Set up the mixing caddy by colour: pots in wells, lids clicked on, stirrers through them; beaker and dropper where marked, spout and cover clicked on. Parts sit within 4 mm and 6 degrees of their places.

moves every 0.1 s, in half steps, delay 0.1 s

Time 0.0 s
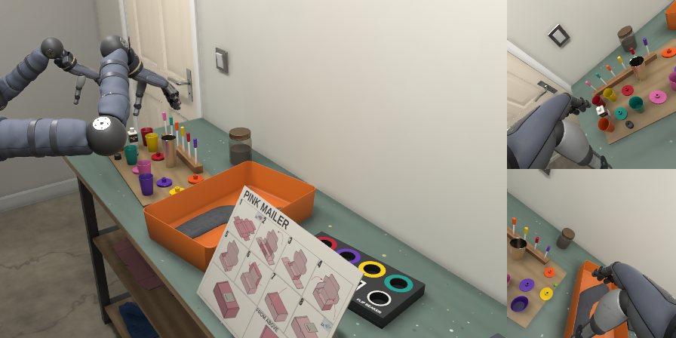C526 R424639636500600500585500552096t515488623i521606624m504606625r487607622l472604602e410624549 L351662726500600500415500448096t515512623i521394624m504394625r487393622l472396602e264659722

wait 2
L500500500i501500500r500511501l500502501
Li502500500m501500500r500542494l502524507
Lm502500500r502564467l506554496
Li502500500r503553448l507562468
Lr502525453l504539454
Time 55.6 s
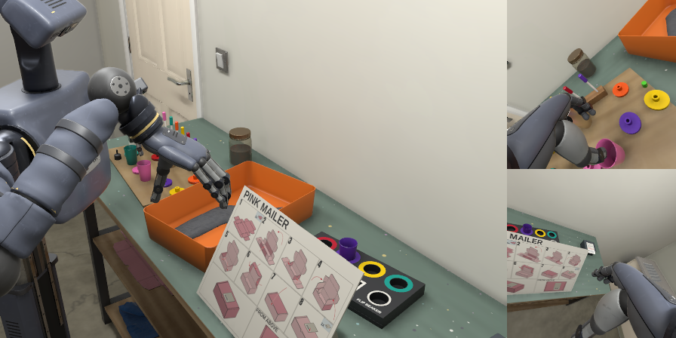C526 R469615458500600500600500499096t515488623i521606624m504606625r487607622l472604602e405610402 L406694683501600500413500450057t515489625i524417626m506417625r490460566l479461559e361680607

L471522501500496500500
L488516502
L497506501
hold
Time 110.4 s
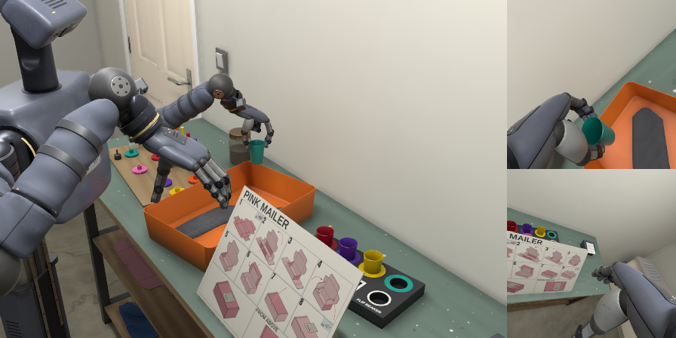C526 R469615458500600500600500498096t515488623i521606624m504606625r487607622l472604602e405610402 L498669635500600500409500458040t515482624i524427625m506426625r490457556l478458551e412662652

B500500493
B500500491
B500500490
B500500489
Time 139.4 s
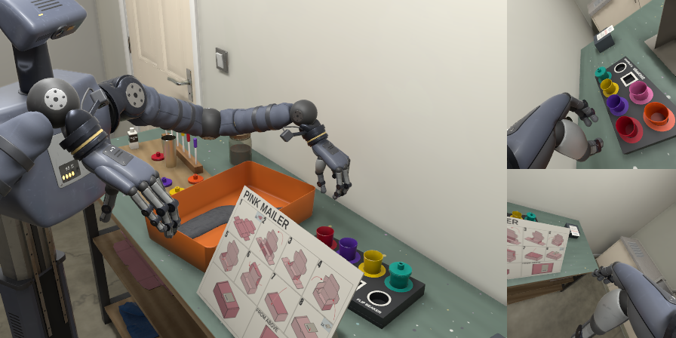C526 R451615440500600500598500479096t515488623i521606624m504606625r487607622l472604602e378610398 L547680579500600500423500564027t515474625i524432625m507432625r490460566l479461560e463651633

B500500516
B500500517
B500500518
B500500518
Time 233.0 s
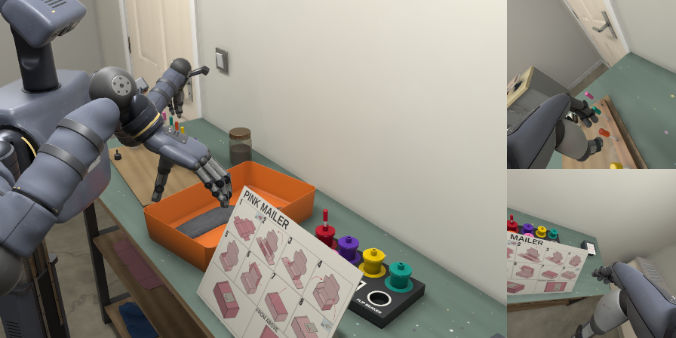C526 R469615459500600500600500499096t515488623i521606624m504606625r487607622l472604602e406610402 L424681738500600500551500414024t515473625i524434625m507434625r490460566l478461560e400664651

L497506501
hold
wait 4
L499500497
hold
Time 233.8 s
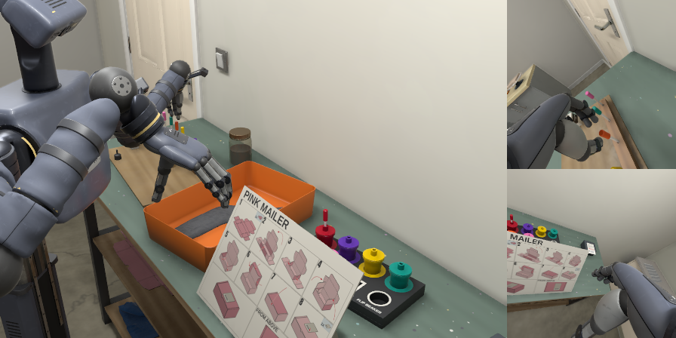C526 R469615459500600500600500499096t515488623i521606624m504606625r487607622l472604602e406610402 L423683738500600500552500415024t515473624i524434625m507434625r490460566l478461560e400664651

hold
hold
L500512500
L500526500
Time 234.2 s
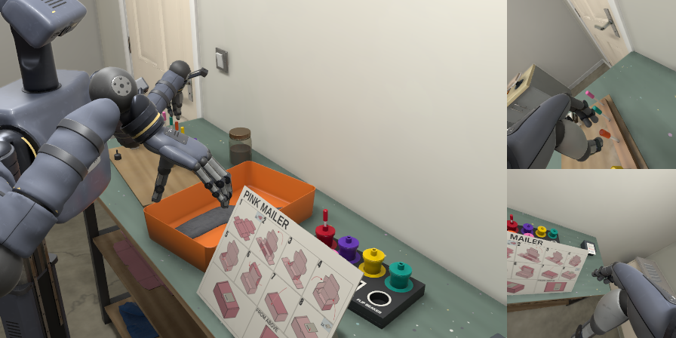C526 R469615459500600500600500499096t515488623i521606624m504606625r487607622l472604602e406610402 L423683738500600501552500415024t515473624i524434625m507434625r490460566l478461560e400665650

L500534500
L500532500t500495500i500504500m500503500
L500526500t500494500m500504500
L500518500i500504500m500504500
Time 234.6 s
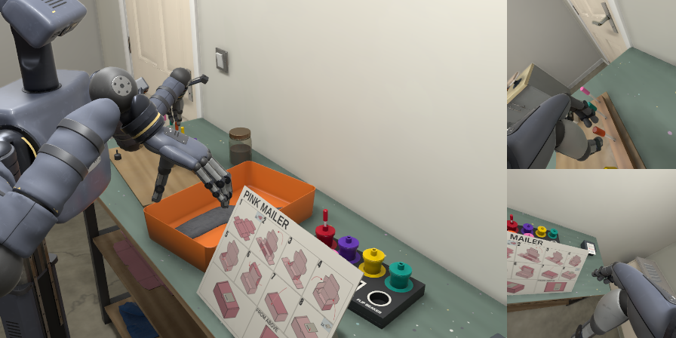C526 R469615459500600500600500499096t515488623i521606624m504606625r487607622l472604602e406610402 L423690738500600500552500415021t515471625i524436625m507435625r490460566l478461560e400667649

L501508498t500495500i500505500m500504500
L501502498t500495500m500504500
L500500500i500505500m500504500
Lt500495500i500505500m500504500
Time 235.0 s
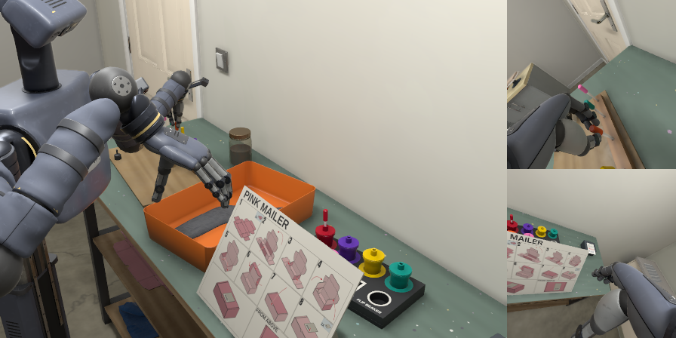C526 R469615459500600500600500499096t515488623i521606624m504606625r487607622l472604602e406610402 L423691738500600500552500415009t515465625i524441625m507440625r490460566l478461560e400668648

Lt500500499i500501500m500504500
Lm500505500
Lt500495498i499503499m500501499
Lt501489498i499505499m499501499r500500498l501499498
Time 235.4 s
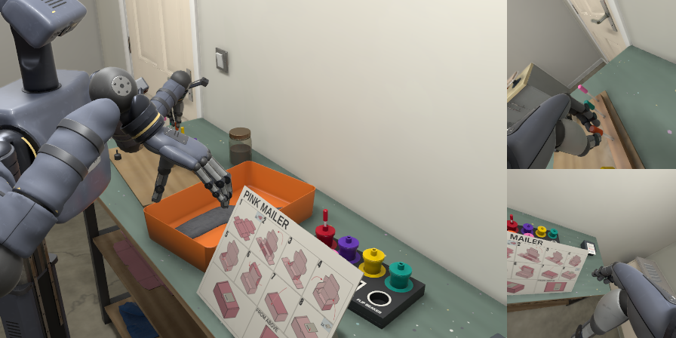C526 R469615459500600500600500499096t515488623i521606624m504606625r487607622l472604602e406610402 L423691738500600500552500415007t515466624i524442626m507444626r490460566l478461560e400668648

Lt500490498r500500497
Lt501491498m500502499l501499497
L500496500i499506498m500503499r500500497
L500474500t501492497m500504498r500500497l501500498
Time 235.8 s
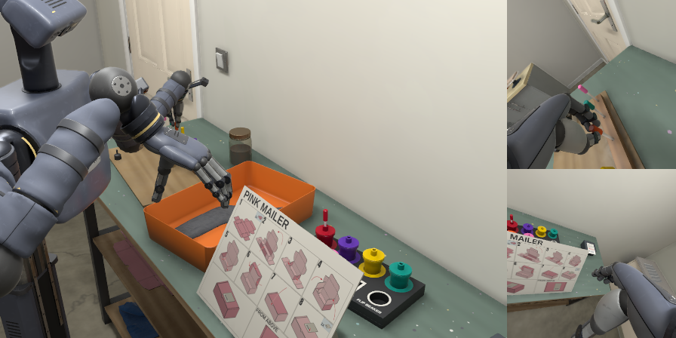C526 R469615458500600500600500499096t515488623i521606624m504606625r487607622l472604602e406610402 L423691738500600500552500415005t515463624i524443626m506443625r490460563l479460557e400668648

L500446500t501491497l500500498
L501420498500506500500r500500497l500500498
L504402495499514502500i498506498l500500498
L515394491499520502500r500499497l500499498e498462530
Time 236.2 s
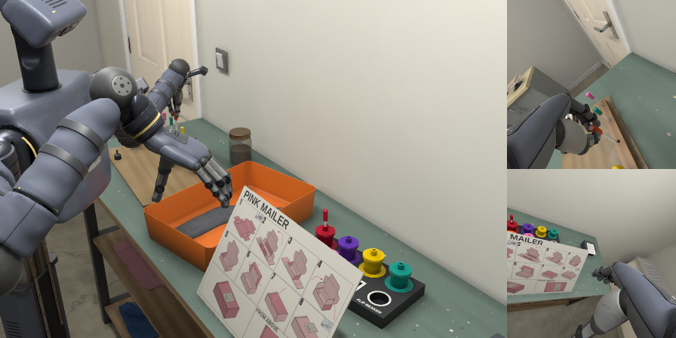C526 R469615459500600500600500499096t515488623i521606624m504606625r487607622l472604602e406610402 L423678738500600501549500413004t514463624i524443626m506443625r490460560l479460555e400665651

L528396486500526500500t502490497r500499497l500499498e501462529
L546406474500528500500l500499498e510468522
L562422461500530500500i499507497r500499498l500499498e519474517
L577444452500530500500e521484511
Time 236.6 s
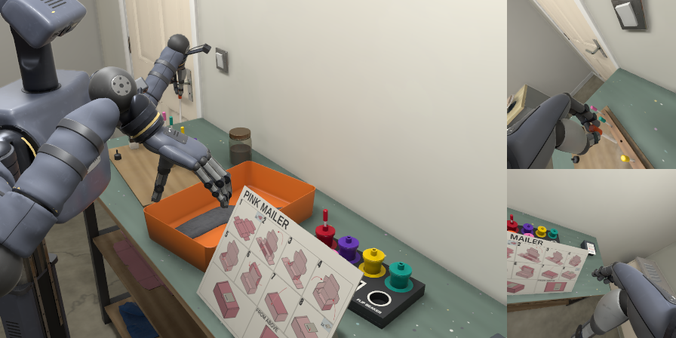C526 R469615459500600500600500499096t515488623i521606624m504606625r487607622l472604602e406610402 L431657733500600501532501405004t514463624i524443626m506443625r490459557l478459552e401657656

L586464446500530500500t503489496m500504498r500499499e522492505
L589482440500532500500r500498499e522500501
L588494436498534499500i498507498e519506497
L587500433498534499500t502489497e519506495
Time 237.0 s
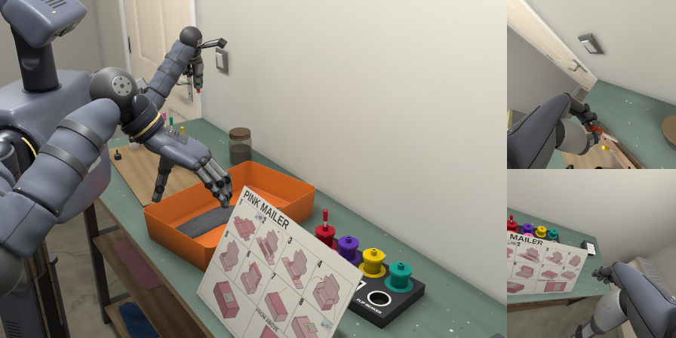C526 R469615458500600500600500499096t515488623i521606624m504606625r487607622l472604602e406610402 L450650721499600501508501400004t515462624i524443625m506443625r490457556l478458551e406655657

L586500432500534500500e519504495
L585500430501534498500e519504495
L583500427499536497500e521504496
L581500424499536497500e522500499
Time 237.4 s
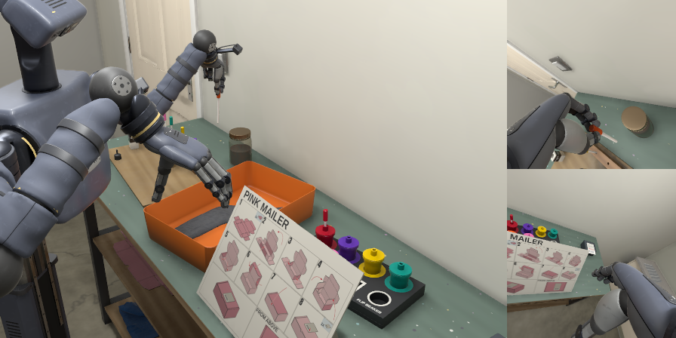C526 R469615459500600500600500499096t515488623i521606624m504606625r487607622l472604602e406610402 L468650706499600502482502402004t515462624i524443626m506443625r490457556l478458551e409656657

L580500421498536499500
L577500418498536499500
L573500416499538497500
L569500414499538497500
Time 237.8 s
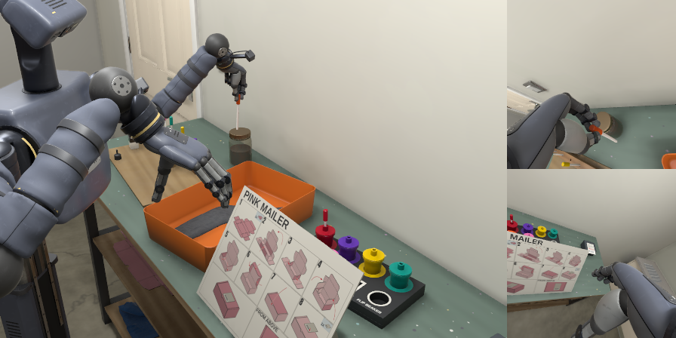C526 R469615459500600500600500499096t515488623i521606624m504606625r487607622l472604602e406610402 L485650689500600502456501410004t515462624i524443626m506443625r490457556l478458551e415655657

L566500411501538498500
L565500408501538498500e523486503
L562500407499538497500e523482503
L558500405499536497500e527482503
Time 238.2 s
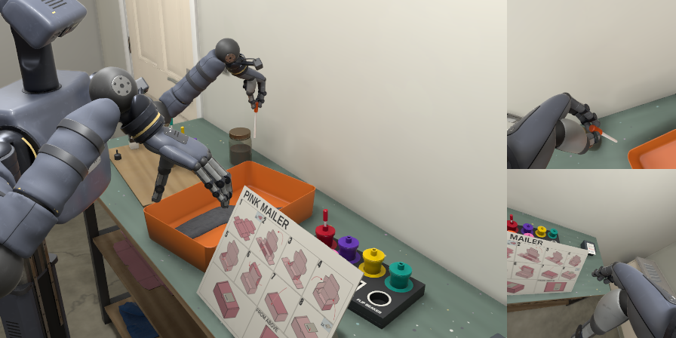C526 R469615459500600500600500499096t515488623i521606624m504606625r487607622l472604602e406610402 L500650669500600503432502426004t515462624i524443626m506443625r490457556l478458551e420653657

L554500404498536499500e532480503
L551500400498538499500e532478503
L550500399497538497500t503489497i498508497e530478502
L544500397497538497500
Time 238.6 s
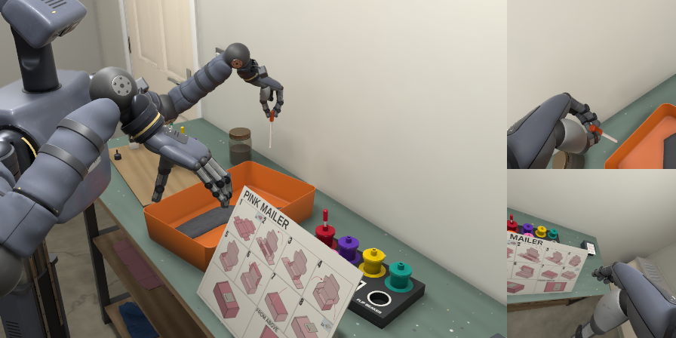C526 R469615459500600500600500499096t515488623i521606624m504606625r487607622l472604602e406610402 L511650648501600503415502448004t515462624i524443626m506443625r490457556l478458551e426648658

L540498395499538497500
L539498395499536497500
L535500393496536498500
L531500392496536498500
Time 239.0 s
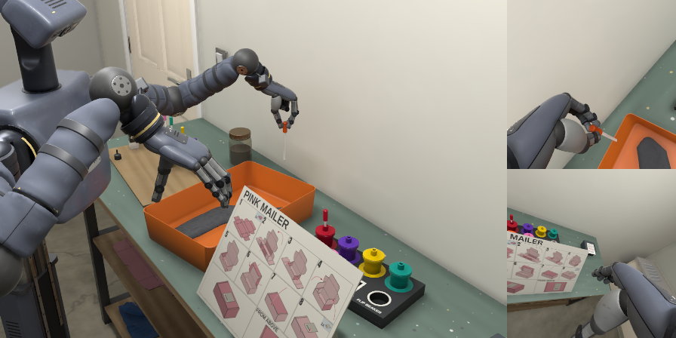C526 R469615459500600500600500499096t515488623i521606624m504606625r487607622l472604602e406610402 L519650625502600502404503473004t515463625i524443626m506443625r490457556l478458551e435642658

L529500393498536499500
L526500389499534497500
L522502388497534497500
L518504388498534499500
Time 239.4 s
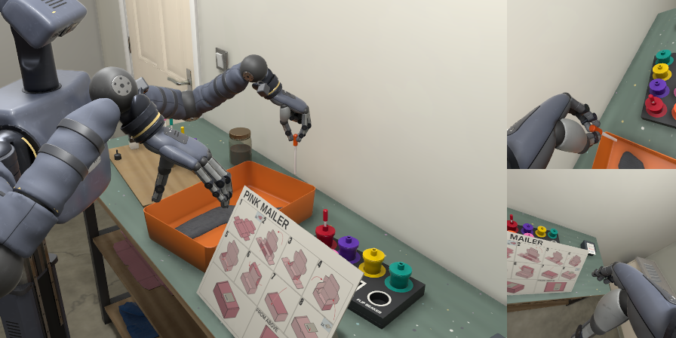C526 R469615459500600500600500499096t515488623i521606624m504606625r487607622l472604602e406610402 L525650602503600501400503500004t515463625i524443626m506443625r490457556l478458551e447643650

L512508390498532499500
L510514391498530499500
L507520392498530499500
L504526395498530499500
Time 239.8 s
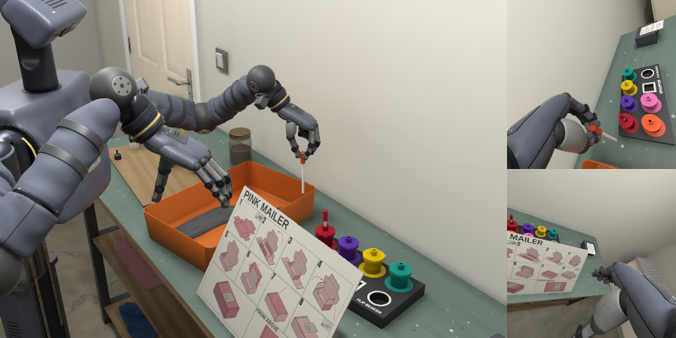C526 R469615458500600500600500499096t515488623i521606624m504606625r487607622l472604602e406610402 L528653578503600500403503523004t515463625i524443626m506443625r490457556l478458551e459648637

L502534403499528497500
L499542421499524497500
L499548441498520499500
L499546467500514500500
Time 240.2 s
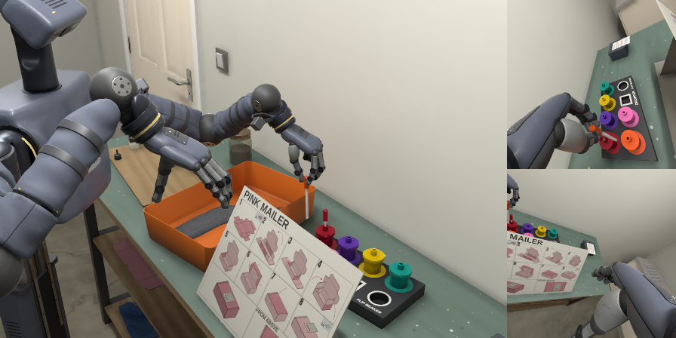C526 R469615458500600500600500499096t515488623i521606624m504606625r487607622l472604602e406610402 L528661558504600499409504542004t515463625i524443626m506443625r490457556l478458551e464653626

L499536487500508500500
L499522497498504499500
hold
hold
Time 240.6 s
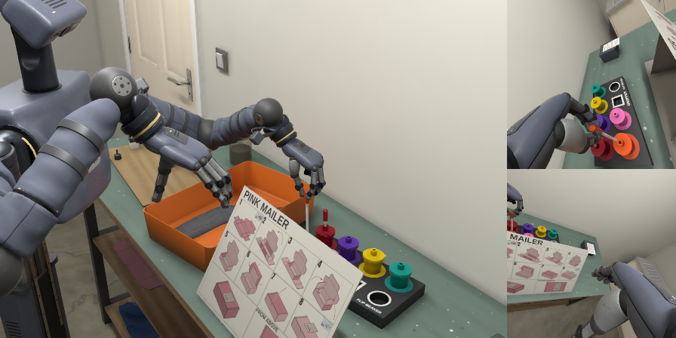C526 R469615459500600500600500499096t515488623i521606624m504606625r487607622l472604602e406610402 L528668555504600498412504547004t515463625i524443626m506443625r490457556l478458551e462657624

hold
hold
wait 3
Le497514486
L500498500t503489496i498509496m500503499e493536465
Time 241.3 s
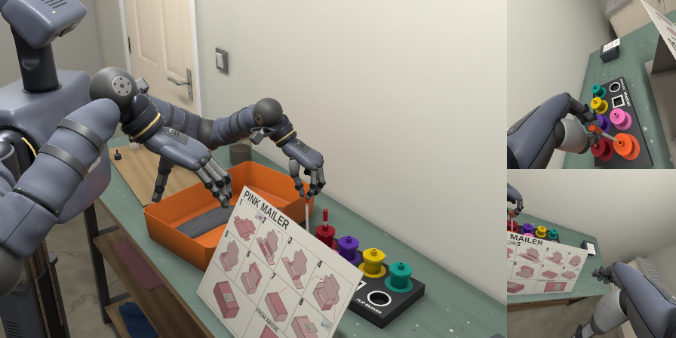C526 R469615459500600500600500499096t515488623i521606624m504606625r487607622l472604602e406610402 L528667555504600498412504547004t515463625i524443626m506443625r490457556l478458551e462657625

Le489550445
Le488550436
Le487546434
Le487542429
